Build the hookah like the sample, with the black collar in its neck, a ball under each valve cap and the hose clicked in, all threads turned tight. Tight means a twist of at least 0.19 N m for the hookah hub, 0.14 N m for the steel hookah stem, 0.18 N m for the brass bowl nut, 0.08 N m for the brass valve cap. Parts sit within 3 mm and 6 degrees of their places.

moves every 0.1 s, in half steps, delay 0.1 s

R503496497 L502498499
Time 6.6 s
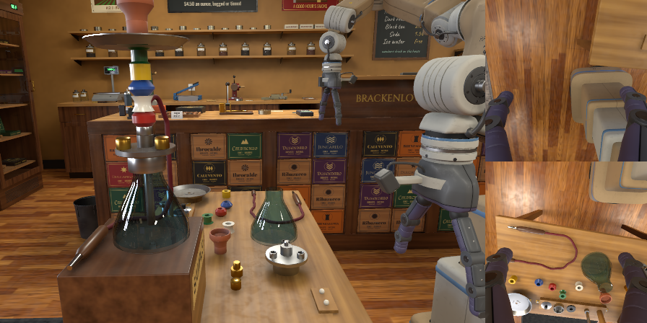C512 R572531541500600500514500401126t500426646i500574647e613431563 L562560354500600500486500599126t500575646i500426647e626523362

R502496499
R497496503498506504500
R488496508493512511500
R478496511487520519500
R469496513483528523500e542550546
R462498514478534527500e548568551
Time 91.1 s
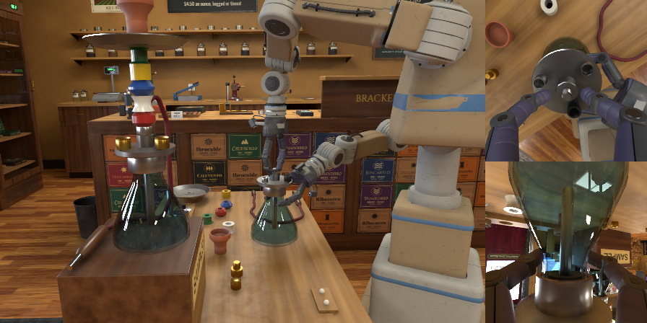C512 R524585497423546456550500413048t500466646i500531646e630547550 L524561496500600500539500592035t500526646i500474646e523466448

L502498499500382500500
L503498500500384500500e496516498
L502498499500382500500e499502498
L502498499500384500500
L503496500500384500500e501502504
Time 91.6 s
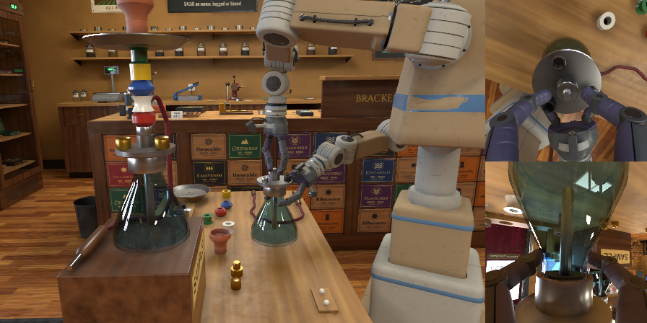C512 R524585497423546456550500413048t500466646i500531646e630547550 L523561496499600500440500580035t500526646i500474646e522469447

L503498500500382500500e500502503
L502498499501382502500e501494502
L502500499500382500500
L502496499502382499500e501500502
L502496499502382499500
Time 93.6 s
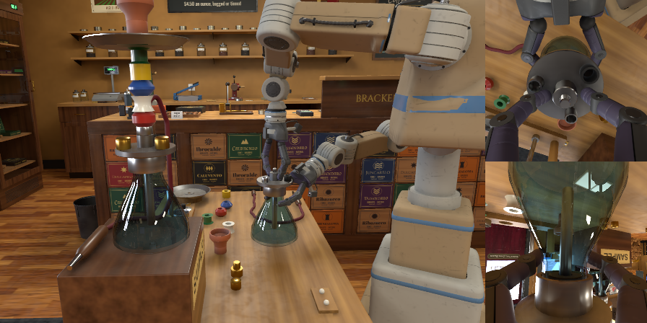C512 R524585497423546456550500413048t500466646i500531646e630547550 L523565496500600500549500413035t500526646i500474646e522471448

L502496499500502500500t500488500i500511500
Lt500489500i500512500
L502498499500502500500t500494497i500510496
L503498500500504500500t500480490i500531485
L503498500500510500500t500468481i500546470
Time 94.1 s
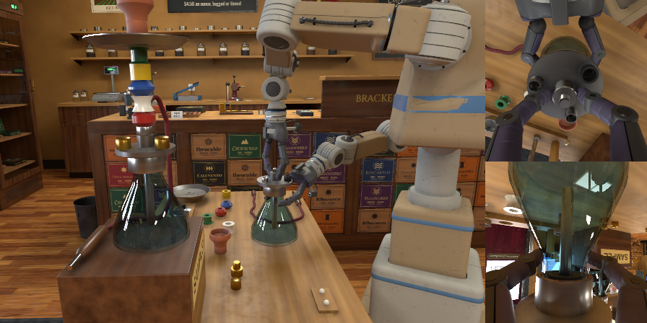C512 R524585497423546456550500413048t500466646i500531646e630547550 L523565496500600500548500412024t500520647i500479647e523471448

L502498499500532500500t500465478i500549466
L502496499500560500500t500464478i500550465
L503496500500588500500
L503496500500604500500e506478508
L503496500500614500500
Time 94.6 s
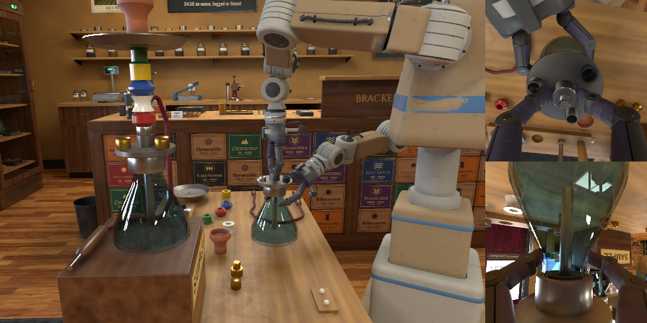C512 R524585497423546456550500413048t500466646i500531646e630547550 L523565496500600500501500400021t500518645i500480646e523468449

L503496500500616500500
L504496499498618501500e512478514
L504496499498618501500
L504496499498618501500e506488508
L504496499500618500500e503498503
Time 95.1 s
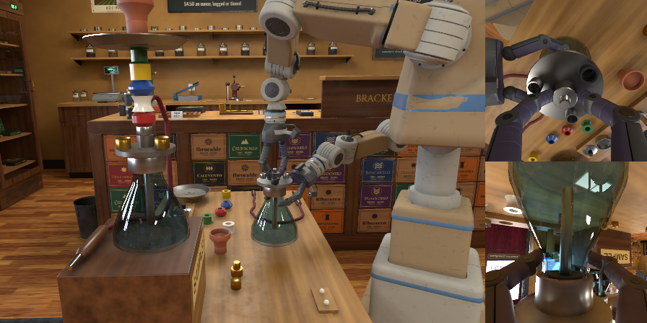C512 R524585497423546456550500413048t500466646i500531646e630547550 L523565496499600500414500449021t500518645i500480646e525463451

L506496498500616500500e503498503
L505496496498618501500e501504504
L505496496498618501500
L503496497498618501500e500506503
L503496497498618501500
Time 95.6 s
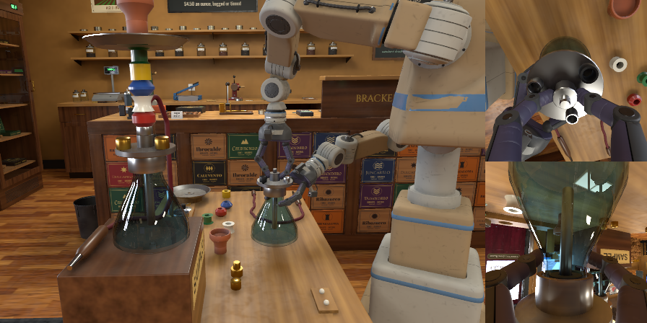C512 R524585496423546455550500413048t500466646i500532646e630547550 L523565496500600501413500549022t500518646i500480646e525463451

L502496496498616501500e500500500
L502496496498610501500e497504497
L502496496500598500500
L502496496500574500500
L502496496498546501500
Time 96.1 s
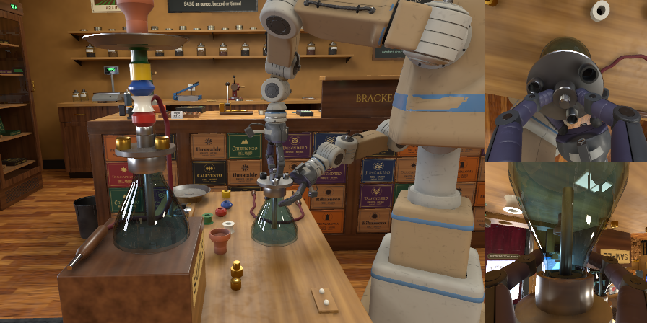C512 R524585496423546455550500413048t500466646i500532646e630547550 L524565496500600500489500599021t500518645i500480646e526462451

L502496496498532501500e497502497
L500496497500528500500e493514495
L499496496500528500500
L500496497501528502500
L500496497501528502500
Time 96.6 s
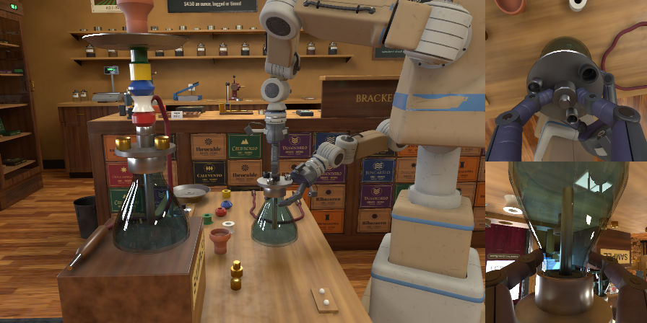C512 R524585496423546456550500413048t500466646i500532646e630547550 L524565496500600500519500598021t500518645i500480646e525463451

L500496497500528500500
L500496497500528500500e500502500
L500496497500528500500e497506497
L500496497500528500500
L500496497500530500500
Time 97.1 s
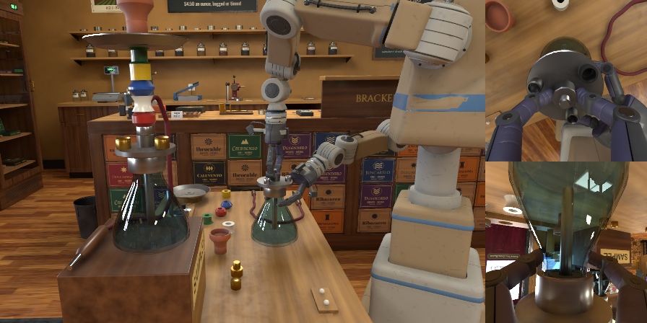C512 R524585496423546456550500413048t500466646i500532646e630547550 L524565496500600500541500591021t500518645i500480646e525463451

L500496497498530501500
L500496497500528503500
L500496497501520502500
L500496497500514500500
L500496497500512500500
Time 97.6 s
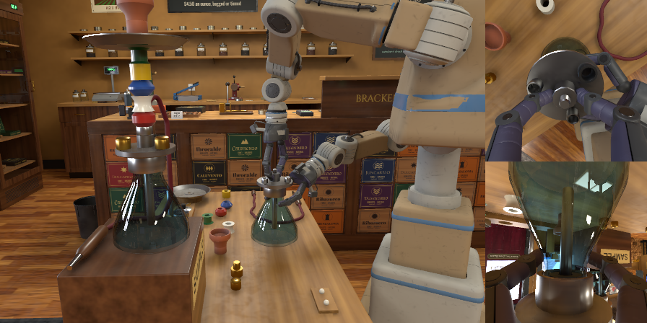C512 R524585496423546456550500413048t500467646i500532646e630547550 L524565496499600500562500579021t500518645i500480646e526462452

L499496498500512500500
R502498499500500500500 L502498499500496500500
hold
hold
hold
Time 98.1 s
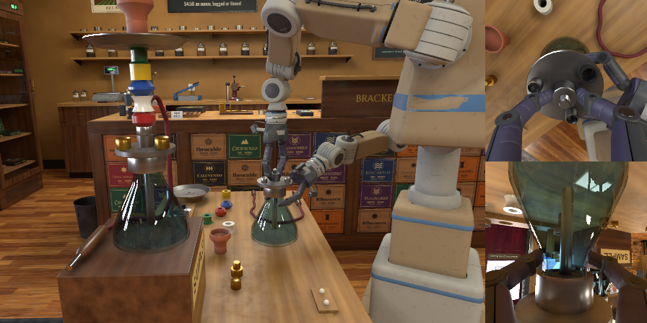C512 R524585496423546456550500413048t500467646i500532646e630547550 L524565496500600500563500578021t500518645i500480646e526462452

hold
L502496499500508500500
L502498499500514500500e497504497
L502498499500516500500
L502496499500516500500e496512498
L502498499500512500500
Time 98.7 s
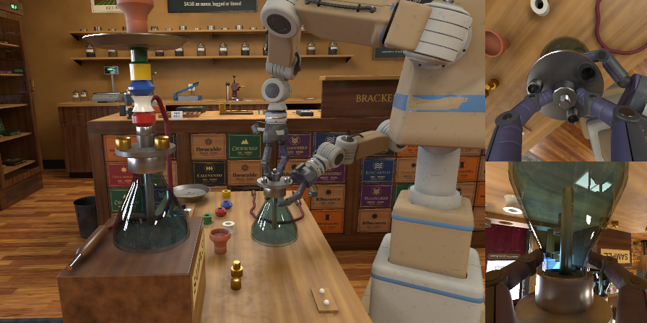C512 R524585496423546456550500413048t500467646i500532646e630547550 L524565496500600500569501573021t500518645i500480646e526463452

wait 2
Lt500473486i500541476
Lt500490497i500516495
Lt500501500i500499500
Lt500503500i500497500
Lt500504500i500495500
Lt500506500i500494500
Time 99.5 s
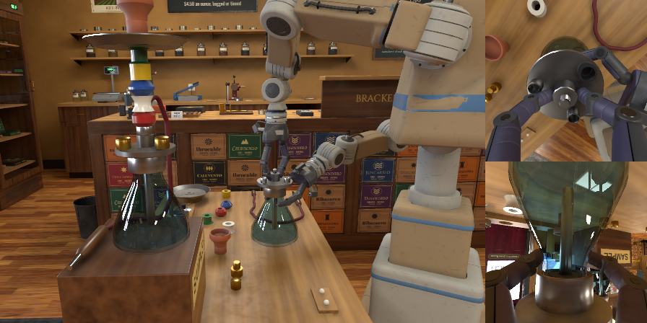C512 R524585496423546456550500413048t500467646i500532646e630547550 L524565496500600500571501570027t500522646i500478646e525464451

hold
Li500494501
L500496500501498502500i500493501
L500496500501484502500i500493501
L500494500500470500500i500493501
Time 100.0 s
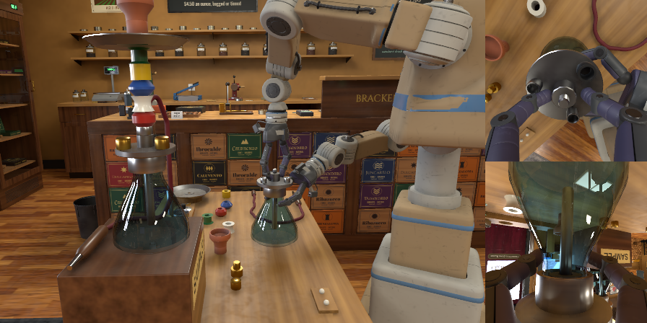C512 R524585496423546456550500413048t500467646i500532646e630547550 L524565496499600500571501571034t500526646i500476646e525464451

L502496499500474500500i500493501
hold
hold
Li500502500
L502494499i500503500
L502474499i500504500
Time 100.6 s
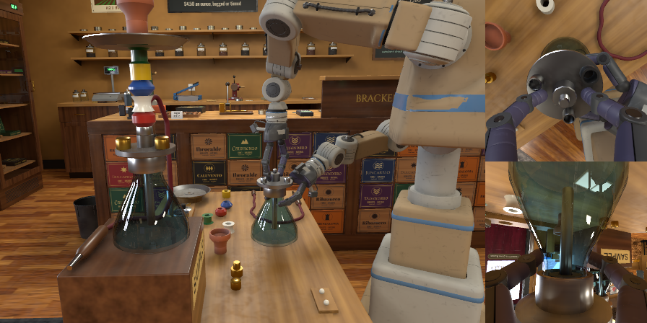C512 R524585496423546456550500413048t500467646i500532646e630547550 L524565496499600500560501580039t500526646i500471647e525464451

L499450496i500503500
L493432482
L485426470
L484440466
L485458470
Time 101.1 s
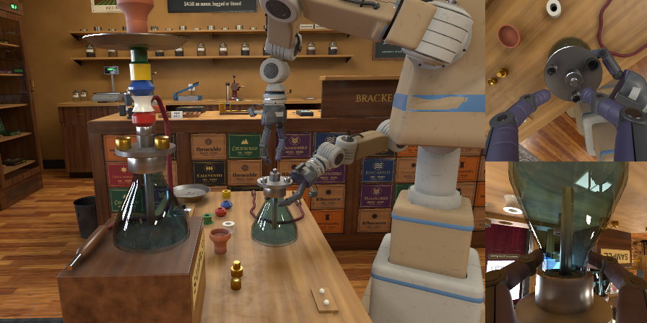C512 R524585496423546456550500413048t500467646i500532646e631547550 L521550491499600500560500580036t500526646i500473647e525454443

L491478484
hold
hold
hold
Lt500503501i500498501
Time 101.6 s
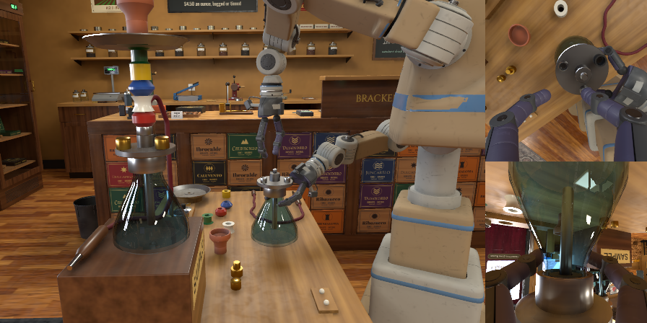C512 R524585496423546456550500413048t500467646i500532646e631547550 L520548489499600500560500580036t500526646i500473647e525452441

Lt500514504i500487503
Lt500529504i500470503
Lt500540500i500459500
Lt500531497i500465496
Lt500520496i500479496
hold
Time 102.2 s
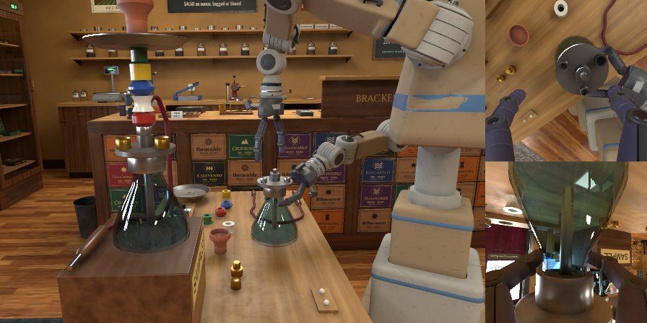C512 R524585496423546456550500413048t500467646i500532646e631547550 L520548489499600500560500580120t500569648i500432648e525452441

hold
hold
L507508478502488499500t500488500i500512500
L514522454503476497500
L520538428502464496500t500490499i500510499
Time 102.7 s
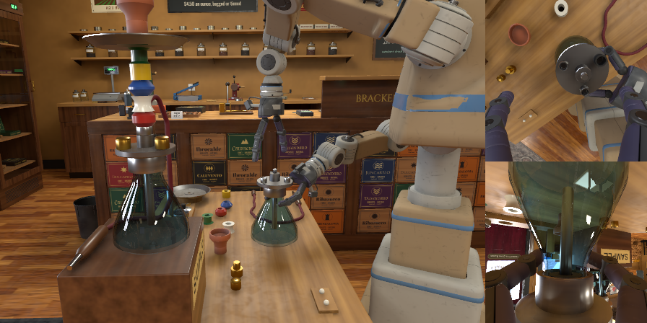C512 R524585496423546456550500413048t500467646i500532646e630547550 L520549487500600500556500583118t500568647i500433648e523454436

L525546413502456496500t500493499i500510499
L528552403502450496500t500494499i500511499e478534419
L528554403502448496500t500495500i500512500
L529558402500446497500t500494500i500512499e487554414
L532560402500444497500t500493500i500513494e493566409
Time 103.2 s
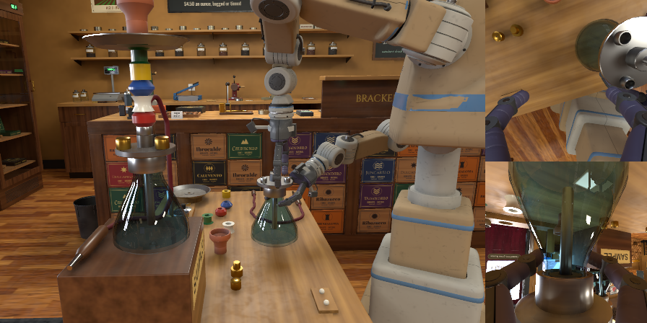C512 R524585496423546456550500413048t500467646i500532646e631547550 L526562464503600503517496598090t500556646i500449646e518464415

L530562403499446498500t500492500i500513490e501572405
Re496498501 L530562406497446500500t500492500i500513486e510572410
L532562405497444500500t500492497i500511489e523570412
L532560407497446500500t500492494i500510494e531560413
L533562406497446500500t500492491i500510498e543558411
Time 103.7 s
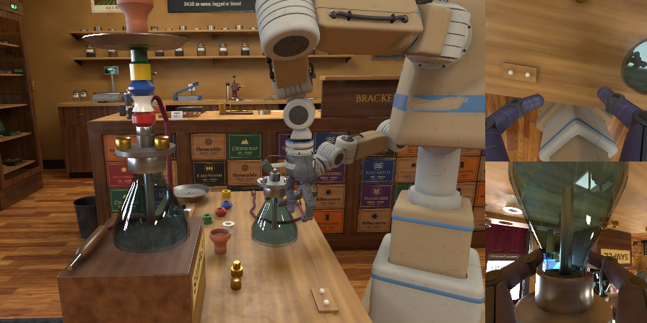C512 R524585496423546456550500413048t500467646i500532646e630547550 L534579439502600504468497595057t500544645i500470632e522482391

L533564406496444501500t500488487e550554413
L531560413494446502500t500489490i500505500
L527550424496452501500t500492494i500505500
L523538441497464503500t500494498
L516526457497474503500t500495499
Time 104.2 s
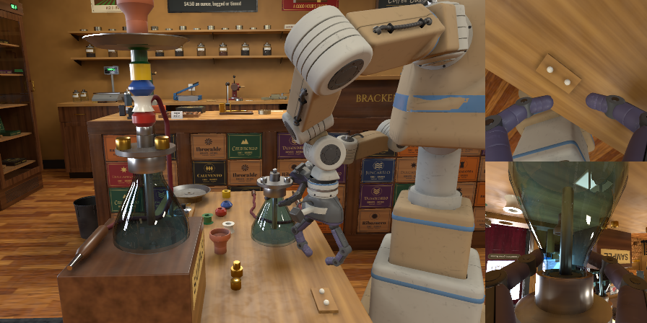C512 R524585496423546456550500413048t500467646i500532646e630547550 L541595416501600501428500570032t500529631i500480631e533491373

L510512478498486501500t500495500e517508483
Lt500496499i500502499
Lt500493498i500508496
Lt500499499i500502499
Lt500495498i500508496
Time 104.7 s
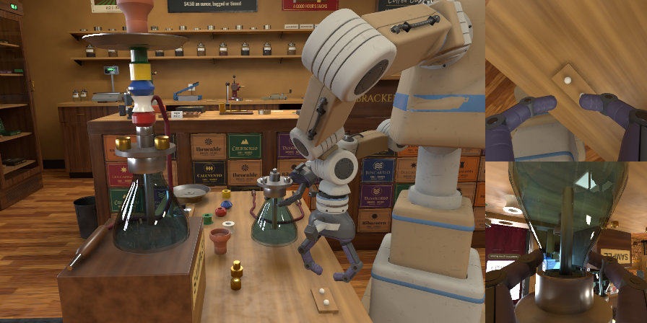C512 R524585496423546456550500413048t500467646i500532646e630547550 L543598412500600500423500563018t500520629i500485629e535492371

Lt500499501i500496502
hold
L501498504i500494503
hold
hold
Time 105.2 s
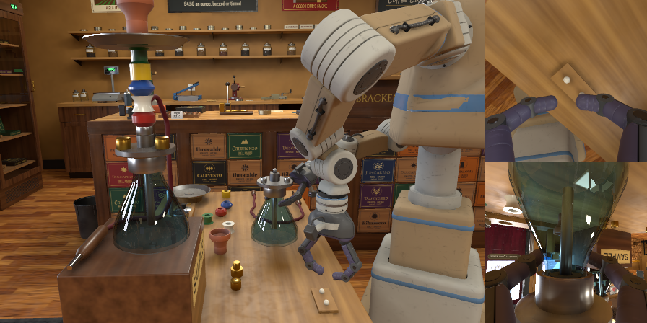C512 R524585496423546456550500413048t500467646i500532646e630547550 L543598413500600500423500563020t500519630i500482630e535492371

L503496500
hold
L503508500
L502532499
L502548499
L502554499
L503544500
